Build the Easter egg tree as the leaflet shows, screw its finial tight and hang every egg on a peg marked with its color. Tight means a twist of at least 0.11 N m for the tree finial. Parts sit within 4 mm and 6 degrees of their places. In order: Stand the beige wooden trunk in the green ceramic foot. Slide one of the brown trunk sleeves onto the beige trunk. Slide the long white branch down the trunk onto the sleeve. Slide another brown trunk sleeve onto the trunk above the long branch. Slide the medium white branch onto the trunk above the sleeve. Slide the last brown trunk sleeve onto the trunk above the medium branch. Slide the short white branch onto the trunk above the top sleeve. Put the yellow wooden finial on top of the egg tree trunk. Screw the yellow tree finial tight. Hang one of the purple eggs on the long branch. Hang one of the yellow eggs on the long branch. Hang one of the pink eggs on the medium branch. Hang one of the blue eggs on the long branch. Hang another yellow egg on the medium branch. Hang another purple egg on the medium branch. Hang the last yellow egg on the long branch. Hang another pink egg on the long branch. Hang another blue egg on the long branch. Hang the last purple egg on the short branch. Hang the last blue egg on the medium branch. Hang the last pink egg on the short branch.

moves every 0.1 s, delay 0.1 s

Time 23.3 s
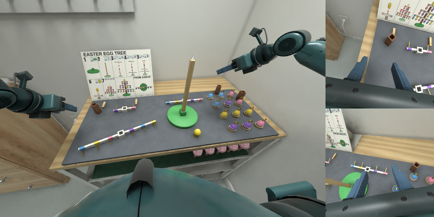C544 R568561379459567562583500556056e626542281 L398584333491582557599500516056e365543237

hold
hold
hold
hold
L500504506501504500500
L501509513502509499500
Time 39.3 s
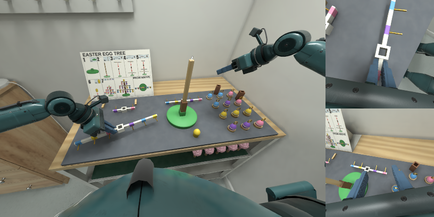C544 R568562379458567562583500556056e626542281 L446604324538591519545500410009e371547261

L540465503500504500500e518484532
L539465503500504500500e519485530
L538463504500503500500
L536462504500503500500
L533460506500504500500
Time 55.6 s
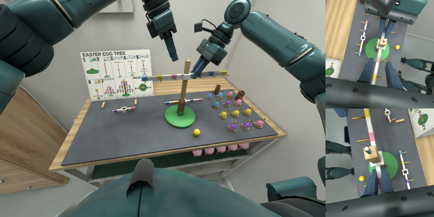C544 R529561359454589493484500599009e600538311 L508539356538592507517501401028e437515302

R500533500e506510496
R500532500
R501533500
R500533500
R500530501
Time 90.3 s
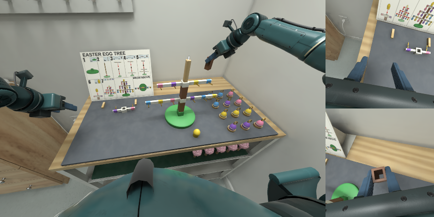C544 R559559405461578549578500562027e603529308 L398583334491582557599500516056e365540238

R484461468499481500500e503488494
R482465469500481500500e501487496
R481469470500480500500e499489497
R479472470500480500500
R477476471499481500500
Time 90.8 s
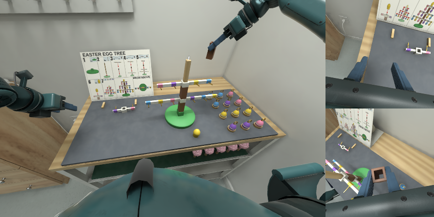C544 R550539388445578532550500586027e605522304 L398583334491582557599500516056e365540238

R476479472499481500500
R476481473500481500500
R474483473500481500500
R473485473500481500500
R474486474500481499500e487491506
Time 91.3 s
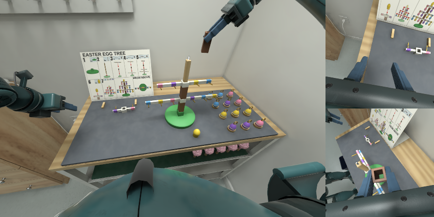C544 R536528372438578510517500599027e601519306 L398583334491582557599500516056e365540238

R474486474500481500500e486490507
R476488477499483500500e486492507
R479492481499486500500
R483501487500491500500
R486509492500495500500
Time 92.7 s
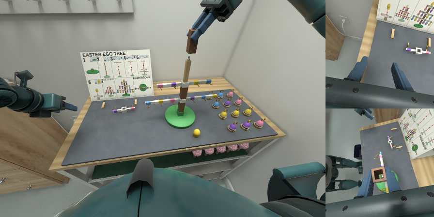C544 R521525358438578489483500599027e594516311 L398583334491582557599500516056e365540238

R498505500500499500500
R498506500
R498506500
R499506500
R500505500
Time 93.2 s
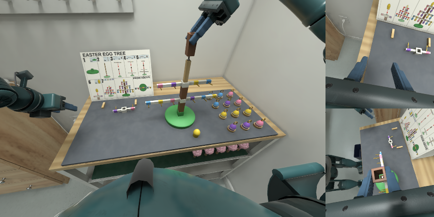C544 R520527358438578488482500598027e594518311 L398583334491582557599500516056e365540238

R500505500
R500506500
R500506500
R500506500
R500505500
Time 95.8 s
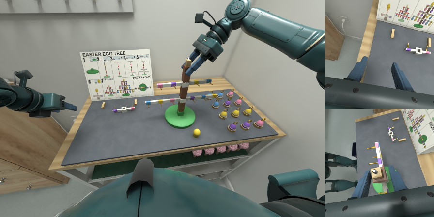C544 R520553358438577488482501598045e601529309 L398583334491582557599500516056e365539238

hold
R513497502 L508501508500495500500
R527494504 L516503516499489499500
R538494507501503501500e515499488 L523504522499485498500
R542496507501506501500e519499483 L525504523499482498500
R536499504501509501500 L524504522499481499500
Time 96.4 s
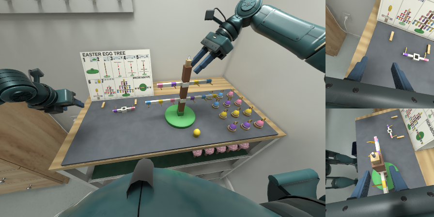C544 R530551360437577489484500599045e605530306 L404584340485583554595498530056e367538250

R528503503500512501500 L523504521498481499500
R526505503500515501500 L522503520498480498500e525493544
R528506502501517502500 L522503519499480498500
R529506502502519502500 L521502517499481498500
R528505502501519502500 L521503516499481498478
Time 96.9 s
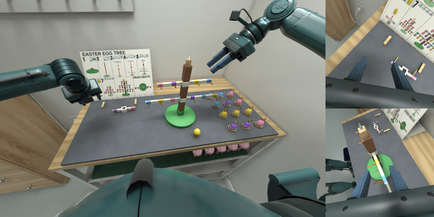C544 R547552362435575506508499600045e616532295 L416586352469585543578497562056e380535275

R528506502501518502500e516504475 L520504516499481498500
R529506503501518502512e515503473 L520504516499481499500
R530506502501518502500 L520504515499482499500
R530506502501518502500 L520505514499482498500
R529506502501518502500 L520506513499481498500
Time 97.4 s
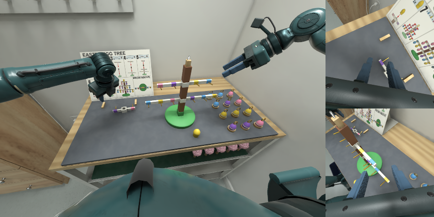C544 R563556363438573531543498590057e626536280 L427588361459587528550497586034e396536293

R530506502501518502500 L520508512499481498500
R530506502501518501500 L521510512499481498500
R530506502501518501500 L522512512499481498500
R531506502501518502500 L522515510499482498500
R531506501501518502500 L523518509499482499500
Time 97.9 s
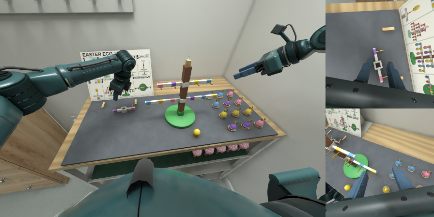C544 R579559365451570551571498571057e630540268 L438593367456589509516498599034e416541303

R531506501501518502500 L523522508499481499500
R530506501502517502500 L523525506499482498500
R525505501501514501500 L520524504500485498500
R517503500500510501500 L515519502500489499500
R508501500500506501500 L508511502500494500500
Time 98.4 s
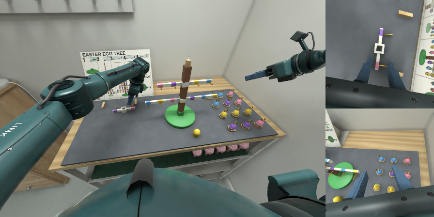C544 R595562365467567566589499545057e632542258 L450605371458591492482500598034e441548307

hold
hold
R500500500
hold
hold
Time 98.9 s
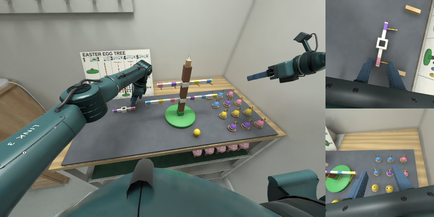C544 R598562365470567568592500540057e632542257 L452608371459590490477500597034e449550307

L495506498
L490513497
L488517497500499499500
L489518497
L491516497
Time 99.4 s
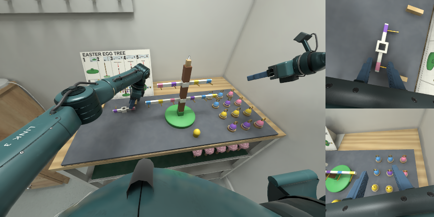C544 R598562365470567568591500540057e632542257 L449612370459591490477500597034e443553307

L493513498
L496508499
hold
hold
L500499500500500500466
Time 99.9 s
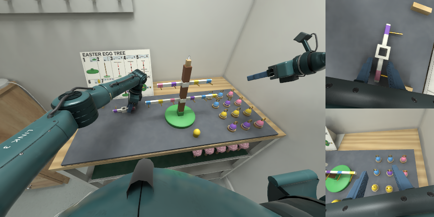C544 R598562365470567568591500540057e632542257 L446618369459591490476500597034e440556306

hold
L500500500
hold
hold
hold
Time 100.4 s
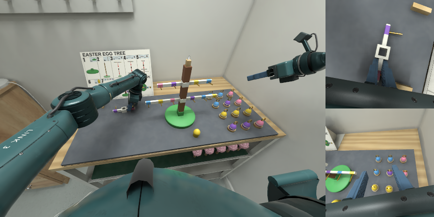C544 R598562365470567568591500540057e632542257 L446618369459591490476500597010e440555306

L500498500
L500485500500501500500e493488501
L501469500501502500500
L502456499500506500500
L503450498499512500500
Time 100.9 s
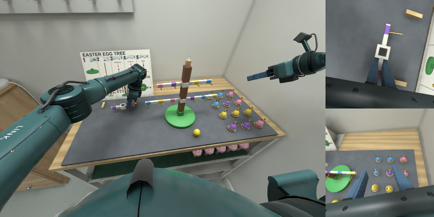C544 R598563365470567568591500540057e632542257 L446609369459591492479499598009e437551307

L504448498500516500500
L506449497500518500500
L507453497499519500500e488472497
L509455498499519500500e493472497
L511459499500519500500e496475497
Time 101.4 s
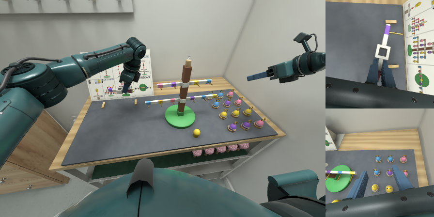C544 R598563365470567568591500540057e632543257 L450582368459591505511500599009e427537306

L513463500500519500500
L515467501500519500500
L517469501500519500500
L518471502500519500500
L519472502500519500500
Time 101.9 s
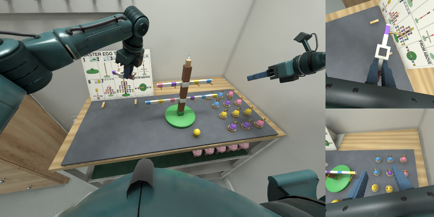C544 R598562365470567568591500540057e632542257 L458562369463591520546500589009e426526304

L520475502500519500500
L521476503500519500500
L522477503500519500500
L522477502500519500500
L522479502500520500500
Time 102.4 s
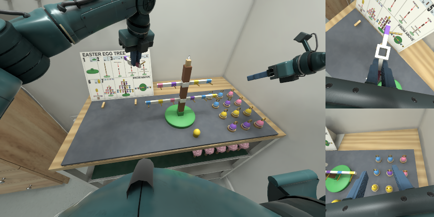C544 R598562365470567568591500540057e632542257 L469549370472591531575500566009e431519303

L521480502501519500500e507488497
L520483501500519500500
L519484500500519500500
L518486500500519500500
L517488499500519500500
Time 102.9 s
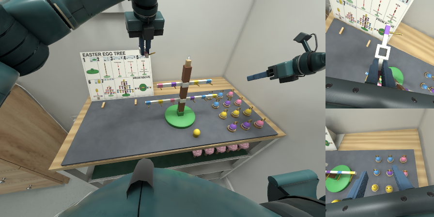C544 R598563365470567568591500540057e632542257 L480539371485591539594500535009e435514302

L517489498500519499500
L517490497500519499500
L516491497500519500500
L515492497500520500500
L514493496500519500500
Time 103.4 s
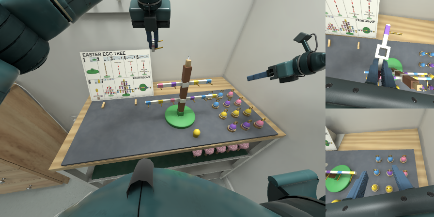C544 R598563365470567568591500540057e632542257 L489533370501591542600500499009e436513302

L513494496500519500500
L513495495500519500500e500498499
L513496495500519500500
L512496494500519500500
L512497494500520499500
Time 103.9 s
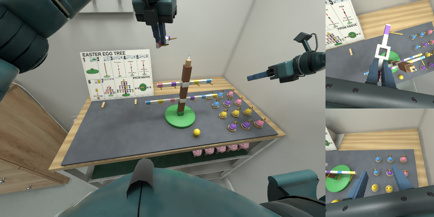C544 R598562365470567568591500540057e632542257 L497530367515591539593500463009e437512302

L512498494500519499500
L511499493500519500500
L511499493500519500500
L511499493500519500500
L511499492500519500500
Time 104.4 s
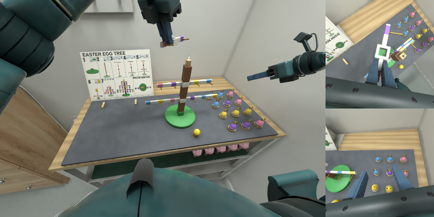C544 R598562365470567568591500540057e632542257 L503529364529591530573499432009e437515303

L511499492500519500500
L510499492500519500500
L510500493500519500500
L510500493500519500500
L510499492500519500500e510497499
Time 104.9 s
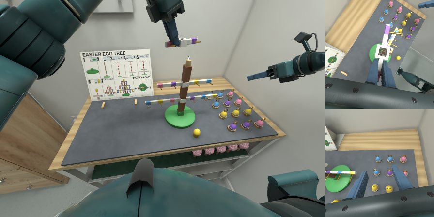C544 R598562365470567568591500540057e632542257 L509529360538591518544500410009e441516303

L509499492500517500500
L508501494500515500500
L510508497500510500500
L511513500500505500500
L507510500
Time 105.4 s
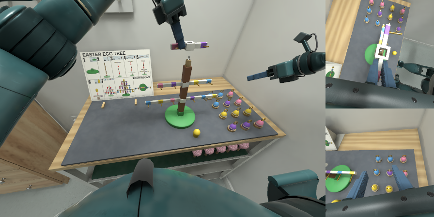C544 R598563365470567568591500540057e632542257 L514531357541591508519500402009e447516303

L502503500
hold
hold
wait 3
L500501500
L500503500
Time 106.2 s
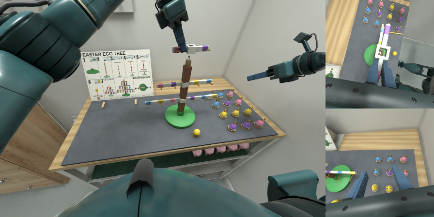C544 R598562365470567568591500540057e632542257 L515533357541591507518500402009e448518304

L499505501500499500500
L499506501
L500506500500499500500
L500506500
L500506500
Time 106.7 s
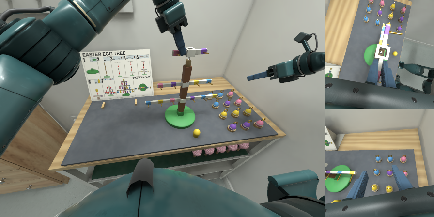C544 R598562365470567568591500540057e632542257 L515535357541591508519500402009e446519304

L500506500
L500505500
L500505500
L500506500
L500506500
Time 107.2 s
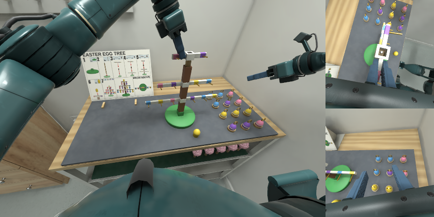C544 R598562365470567568591500540057e632542257 L515539357541591508520500402009e445522305

L500505500
L500506500
L500506500
L500506500
L499505501501501500500
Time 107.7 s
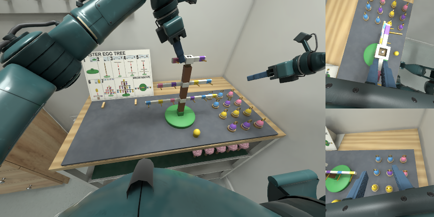C544 R598562365470567568591500540057e632542257 L515542357541591508519500402009e444524306

L499505501
L500506500
L500506500499501500500
L500505500
hold
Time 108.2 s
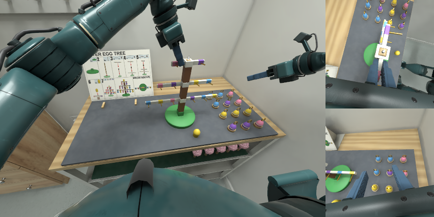C544 R598562365470567568591500540057e632542257 L515545357542591508518500402009e443526306

L500503500
hold
hold
L500500500500500500500
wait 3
R489507493498497497500 L500500500500500500519
R477516485496494495500 L499499500
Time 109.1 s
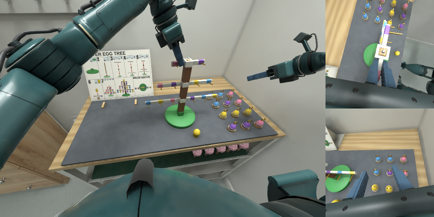C544 R597563365470567568591500541057e632543257 L515545357542590508518500402009e442526306

R467522479494492493500 L491493499
R462527475492490492500 L481485497
R459528473491489491500 L473482495500499500500
R459528473491489490500 L468483495500497500500
R460528474490488490500 L466493495501493500500
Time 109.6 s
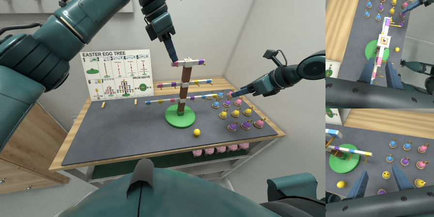C544 R578576352470580553582493557057e632542259 L506539356542590508519500402028e437525306

R462527476489488490500 L464504495501489500500
R466525479489488490500 L461513496501486499500e456513493
R470523482490487490500 L456517495501484499500e451515488
R475520485490487490500 L454519494501483499500e453517485
R479517488490488490500 L454519494501482499500e455517481
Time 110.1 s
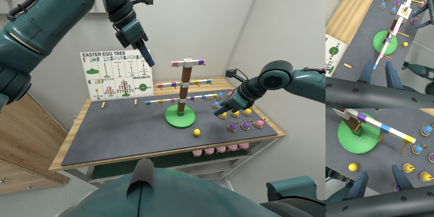C544 R559590340478593530565491576057e629541273 L484543353539590521542502410028e414530301

R479517489490488490500e484496536 L455519494501482498500e456516477
R477518488490488489500 L455519494502482499500
R474520486490488489500 L456519494501483499500
R471522484490488490500 L457520494501483499500
R473519484492490492500 L458520494501482499500
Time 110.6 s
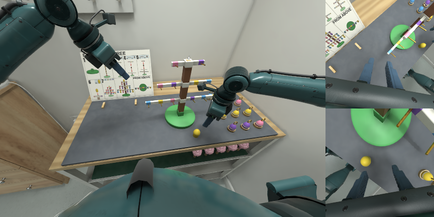C544 R546601333493599508544496590057e619540293 L459554349532588536571503429028e391539289

R478515486494493494500 L459520493502482499500
R487509492497496497500 L460520492502483499500
L461521493501483499528
L463521493501482499500
L462521492502482499500
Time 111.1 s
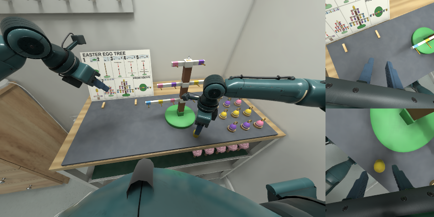C544 R538606328500600500535499594057e609542304 L437565345519586548590504457033e377546272

L461520491502483499500
L461520490501482498500
L460520490501482498500
L459519489501483499500
L458518489502483499500
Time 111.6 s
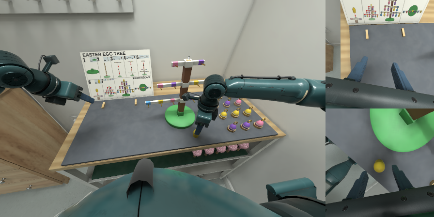C544 R538606328500600501535500594057e609542304 L416576339504584555599502489056e369549254

L460517489502483499500
L467515490501486499500
L475511493501490500500
L486506496500494500500
L496501499
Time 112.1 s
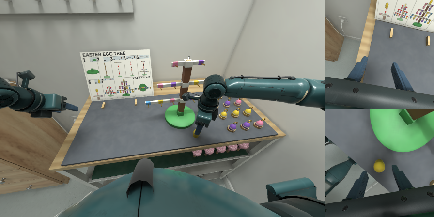C544 R539606328500600501535499594057e609542304 L398584334491582557599500515056e365548239

hold
L500500500
R500501499
R500509499
R501517499499500500500
R501521499e499505501
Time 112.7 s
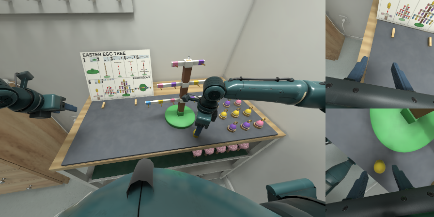C544 R539609328500600500535500594057e609543304 L397584333491582556599500516056e365548238

R500521499
R500519500
R500516500
R500509500
hold
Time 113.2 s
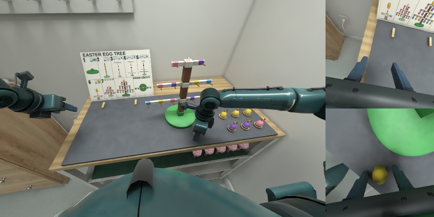C544 R539619327500600499535500594057e608546305 L397584333491582556599500516056e365548238

hold
R500500500500501500460
R500500500500501500460
R500500500500500500460
R499499500500500500460
R500500500500500500466
